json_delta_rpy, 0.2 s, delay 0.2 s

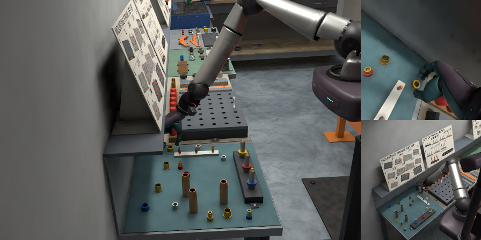R 631 -181 33, 0 0 -100, 100 -6 0, 34, tips 15 22 125, 24 71 126, 7 71 125, -10 40 66, -21 39 60. Base. Camera 651 1075 753, -5 -89 -45, -100 8 -6

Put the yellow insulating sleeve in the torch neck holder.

{"arm": {"position": {"x": -0.5, "y": -0.4, "z": -8.4}}}
